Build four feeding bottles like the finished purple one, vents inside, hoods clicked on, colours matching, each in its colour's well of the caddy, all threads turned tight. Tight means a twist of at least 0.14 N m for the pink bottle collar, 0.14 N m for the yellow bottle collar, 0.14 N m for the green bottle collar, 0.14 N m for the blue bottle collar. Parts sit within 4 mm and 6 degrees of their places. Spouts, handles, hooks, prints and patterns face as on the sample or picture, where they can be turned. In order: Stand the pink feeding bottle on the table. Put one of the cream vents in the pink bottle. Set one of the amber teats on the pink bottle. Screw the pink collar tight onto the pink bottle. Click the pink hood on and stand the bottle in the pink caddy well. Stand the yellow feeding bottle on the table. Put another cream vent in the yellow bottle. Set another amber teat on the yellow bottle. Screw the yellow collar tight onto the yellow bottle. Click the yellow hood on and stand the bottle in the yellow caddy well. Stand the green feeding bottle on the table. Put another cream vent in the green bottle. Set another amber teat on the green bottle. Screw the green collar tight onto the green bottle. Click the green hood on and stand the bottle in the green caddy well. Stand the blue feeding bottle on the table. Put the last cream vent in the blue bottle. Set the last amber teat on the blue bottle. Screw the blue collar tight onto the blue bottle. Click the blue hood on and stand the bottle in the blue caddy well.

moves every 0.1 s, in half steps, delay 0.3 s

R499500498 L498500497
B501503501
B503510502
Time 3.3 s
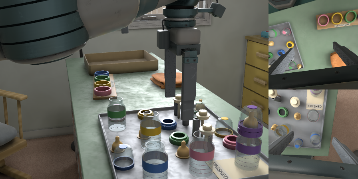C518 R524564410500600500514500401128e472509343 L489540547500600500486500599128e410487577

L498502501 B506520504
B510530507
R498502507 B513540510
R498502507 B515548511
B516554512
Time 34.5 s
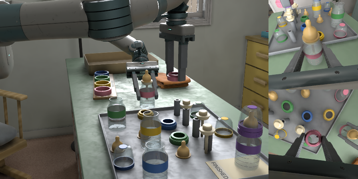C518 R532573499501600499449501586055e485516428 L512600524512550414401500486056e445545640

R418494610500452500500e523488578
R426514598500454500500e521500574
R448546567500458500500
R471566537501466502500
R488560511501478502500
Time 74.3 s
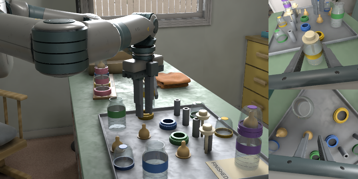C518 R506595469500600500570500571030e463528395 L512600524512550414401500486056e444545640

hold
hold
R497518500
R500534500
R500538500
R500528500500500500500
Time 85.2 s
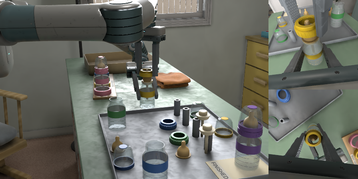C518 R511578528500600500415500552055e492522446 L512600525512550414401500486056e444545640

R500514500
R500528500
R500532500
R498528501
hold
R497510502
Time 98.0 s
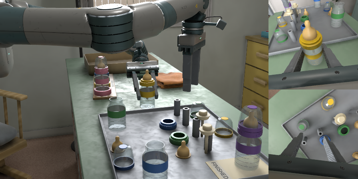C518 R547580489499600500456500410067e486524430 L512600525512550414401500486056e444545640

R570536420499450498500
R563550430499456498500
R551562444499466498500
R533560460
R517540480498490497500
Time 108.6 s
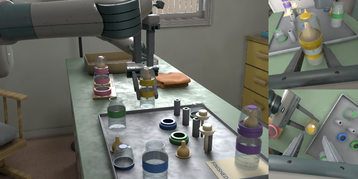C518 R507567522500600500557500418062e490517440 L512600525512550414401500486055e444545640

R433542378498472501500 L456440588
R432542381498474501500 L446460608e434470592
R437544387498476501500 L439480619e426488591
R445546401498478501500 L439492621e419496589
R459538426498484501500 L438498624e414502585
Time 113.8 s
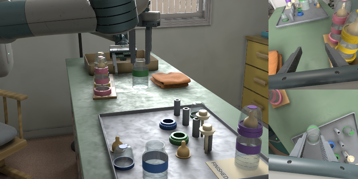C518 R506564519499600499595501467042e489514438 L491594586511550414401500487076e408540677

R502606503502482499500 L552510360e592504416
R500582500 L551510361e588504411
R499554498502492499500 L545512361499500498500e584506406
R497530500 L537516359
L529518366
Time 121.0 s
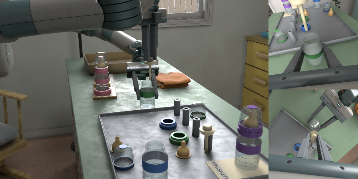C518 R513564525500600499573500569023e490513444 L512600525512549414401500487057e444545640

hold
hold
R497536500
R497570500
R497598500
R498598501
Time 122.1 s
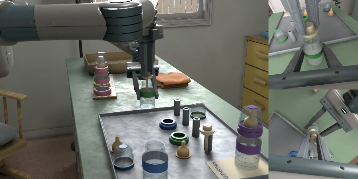C518 R511580528500600500572501570023e492522446 L512600525512550414401500487057e444545640

hold
hold
R497496500
R495472494500496500500
R491450482500492500488
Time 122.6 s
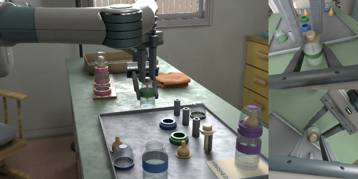C518 R511584528500600500572500570042e491525446 L512600525512550414401500487057e444545640

R482452446500486500500e487468452
R471474409499482498500e475480416
R464502379498480501500e462494391
R461520369498480501500
R462530366498480501500
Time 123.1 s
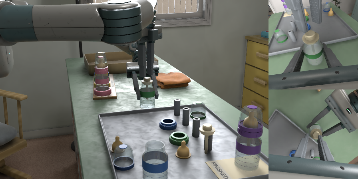C518 R510578524500600500568500573030e491522443 L512600525512549414401500487057e444545640

R460534367500480500500
R459534366500480500500
R457536367498480501500
R459534366498480501500
R460536367498480501500
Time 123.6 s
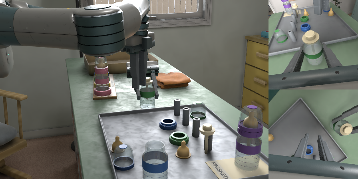C518 R503582498501600500557499582030e481523419 L512600525512550414401500487057e444545640

R460534367498480501500
R460534367498480501500e396496398
R458534369500480500500
R460534370500480500500
R464536382500482500500
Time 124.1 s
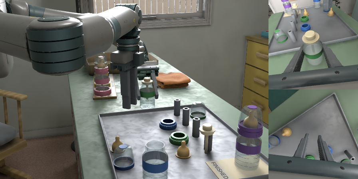C518 R496588474500600500547500588030e463527395 L512600525512550414401500487057e444545640

R468536401498484501500
R479528436
R487516467
R496506488499498498500
hold
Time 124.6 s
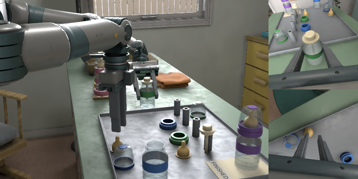C518 R488595449500600500535500594030e441526378 L512600524512550414401500487057e444545640

hold
hold
R498520501
R498536501
R498538501
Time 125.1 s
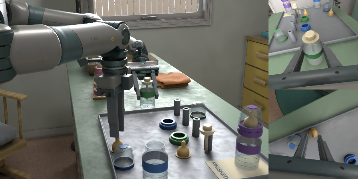C518 R487597444500600500532500595030e437526376 L512600525512550414401500487057e444545640

R498526501
hold
hold
hold
R498502501500500500480
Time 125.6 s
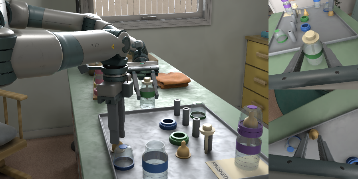C518 R487602444500600500532500595030e437527376 L512600525512550414401500487057e444545640

hold
hold
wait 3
R498496504
R502480523500496500500
R512462549500492500500
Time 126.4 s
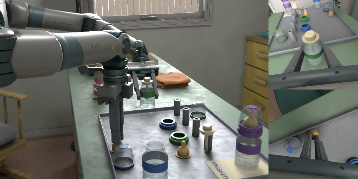C518 R487602444500600500532500595011e437527376 L512600525512550414401500487057e444545640

R521450582500486500500
R527446605500484500500
R530446620500482500500e609488578
R531448627500480500500
R532448629500480500500
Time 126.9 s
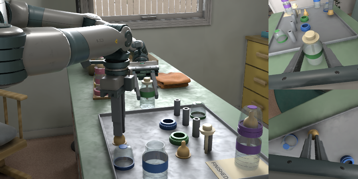C518 R489598450500600500529500596011e442527379 L512600524512550414401500487057e444545640

R533450630499480498500
R533450630499480498500
R533450630500480500500
R533450630500480500500
R533448630502480499500
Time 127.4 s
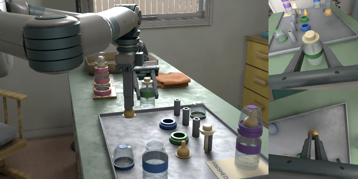C518 R496587475500600500516500599011e464526396 L512600525512550414401500487057e444545640

R533448630502480499500e571466627
R533450630502480499500e561462624
R532454631500480500500
R532462629500480500500
R528482617500482497500
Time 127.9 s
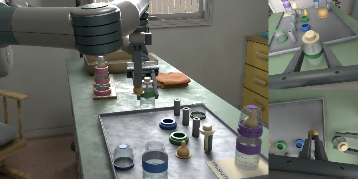C518 R503577500500600500502500600011e481522419 L512600525512550414401500487057e444545640

R524504598500486497500
R514514562502490499500
R507512532
R501504512502498499500
hold
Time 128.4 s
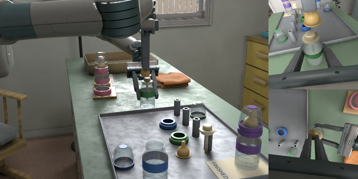C518 R510571525500600499489501599011e491517443 L512600525512550414401500487057e444545640

hold
hold
R499512498
R499522498
R498528497
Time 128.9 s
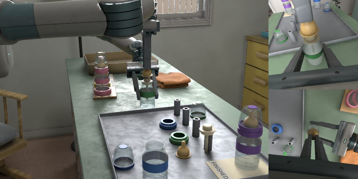C518 R511572529500600500487500599011e492518447 L512600525512550414401500487057e444545640

R497526500
R497520500
R498514501
hold
R497504500500500500519
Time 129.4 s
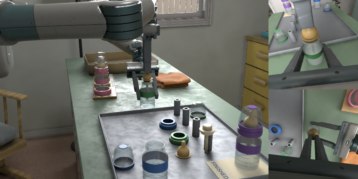C518 R511576528500600500487500599011e492520446 L512600525512550414401500487057e444545640

hold
R496502501
hold
R498496501
R498470501500498500500
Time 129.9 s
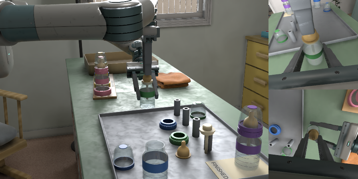C518 R511577528500600500487500599030e492521446 L512600525512550414401500487057e444545640

R501444494500496500500
R507440467500492500500
R515456431499490498537e485474446
R525494401500488500500e478490424
R530526384500488500500
R532552380500490500500
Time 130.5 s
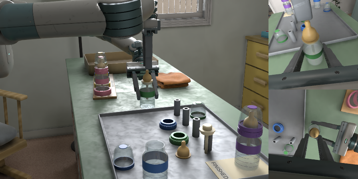C518 R512570526500600500484500599030e491518446 L512600525512549414401500487057e444545640

R532560380500490500500
R532562380500490500500
R531564379499488498500
R532564380499488498500
R532564380499488498500
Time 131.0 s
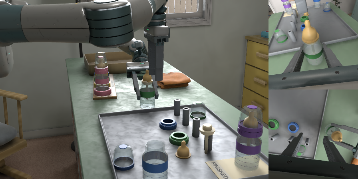C518 R518576504500600500477500597067e485520428 L512600525512550414401500487057e444545640

R532562380498488501500e458518434
R532562380500488500500e460514440
R532564380500490500500 Le503492498
R531562381499490498500
R528560394499490498500
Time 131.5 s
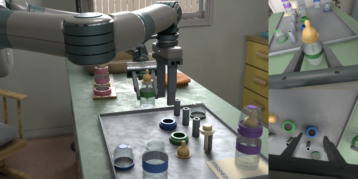C518 R524587482500600500470500595067e476527411 L512600525512550414401500487057e444545640

R522556413499492498500
R512540443
R507522472
R500508490
hold
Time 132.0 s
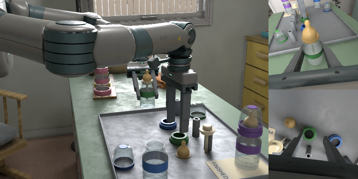C518 R531600458500600500463500593067e468529401 L512600524512550414401500487057e445544640

hold
hold
R498524501
R498544501
R497546500
R497532500
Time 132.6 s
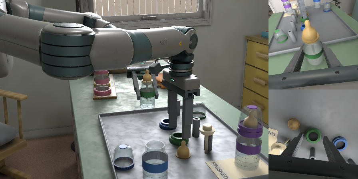C518 R532602456500600500462500593067e467530400 L512600525512550414401500487057e445544640

hold
hold
hold
R498500501500500500480
hold
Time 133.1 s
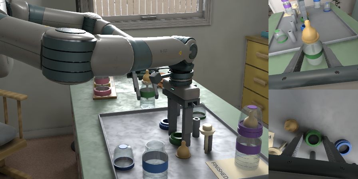C518 R532609455500600500462500593067e467533400 L512600525512550414401500487057e445544640

hold
hold
R498496504500498500500
R493472518500494500500
R488444537500488500500
R479422566499480498500
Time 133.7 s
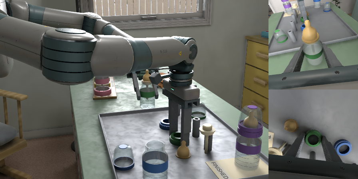C518 R532609455500600500462500593055e467533400 L512600525512550414401500487057e445544640

R470414590500476500500
R466416611500472500500
R462420622498472501500
R461426627498472501500
R461430627500472500500e553466577
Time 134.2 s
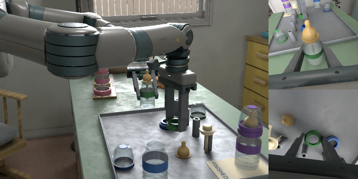C518 R529599464501600500454500589055e469530403 L512600525512550414401500487057e445544640

R461430627500472500500
R459432629500472500500
R460430630500472500500
R460430630501472502500
R460432630501472502500
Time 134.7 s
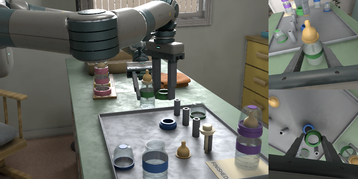C518 R522584488500600500438501578055e479525415 L512600525512550414401500487057e445544640

R459438629500470500500e539458611
R462470622500470500500
R465508609500472500500
R477554575500476500500
R486578541500480500500
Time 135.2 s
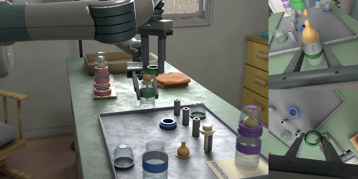C518 R515570514500600500424500565055e488518435 L512600525512550414401500487057e445544640

R494566515502486499500
hold
hold
hold
hold
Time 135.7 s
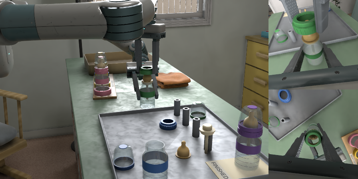C518 R511577529500600499414501551055e492521447 L512600525512549414401500487057e445544640

R497516500
R499530498
R498534497
R499528498
R497518500
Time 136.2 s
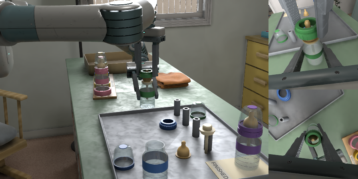C518 R511579529501600500413501550055e492523446 L512600525512550414401500487057e445544640

hold
R497508500
R497506500
hold
R498504501
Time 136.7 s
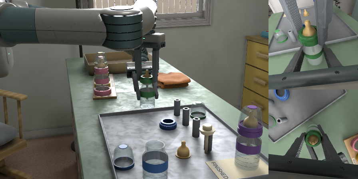C518 R511584528500600500413501550055e491526446 L512600525512550414401500487057e445544640

R498502501
hold
hold
R497504500
R497508500500508500500
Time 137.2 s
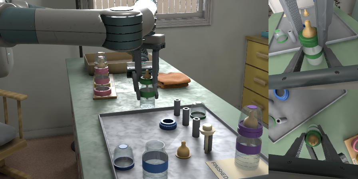C518 R511585528501600500413501550055e491526446 L512600525512550414401500487057e445544640

R497510500500546500500e501498504
R498508501501590502500e501498504
R498504501500626500500e502492506
R497504500500644500500
R497504500500650500500
R497504500500652500500
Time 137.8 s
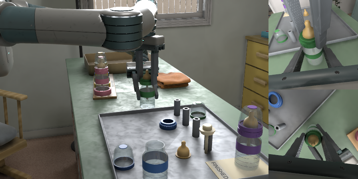C518 R511586528500600500431500572055e491526446 L512600525512550414401500487057e445544639

R497504500500652500500
R497504500500652500500
R497504500500652500500e501498504
R497504500500652500500
R497504500500652500500
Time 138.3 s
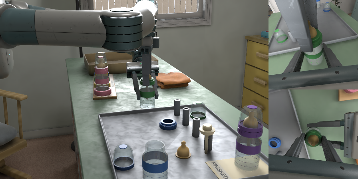C518 R511586528500600500526500597055e491527446 L512600525512550414401500487057e445544640

R497504500500652500500
R497504500500652500500e501500504
R497504500500652500500
R497504500500652500500
R497504500500652500500e502496506
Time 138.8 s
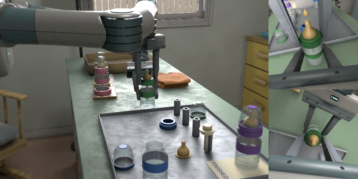C518 R511586528500600500597500526055e491527446 L512600525512550414401500487057e445544639

R497504500500652500500
R497504500500652500500
R497504500500652500500
R497504500500652500500
R497504500500652500500
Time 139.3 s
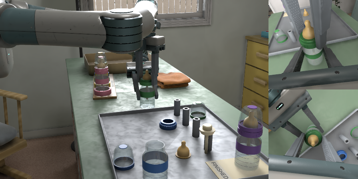C518 R511586528500600500571500430055e491527446 L512600525512550414401500487057e445544640

R497504500500652500500e501500504
R496504501500652500500
R496504501500652500500
R496504501500652500500
R496504501500644500510e501502504
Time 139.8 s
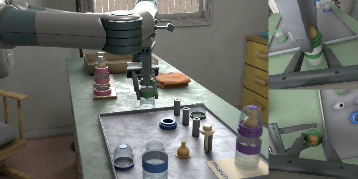C518 R511587528500600500475500403055e491529446 L512600525512550414401500487057e445544640

R497504500500606500508
R498504501
hold
R498500501500500500500
R497500500500456500500
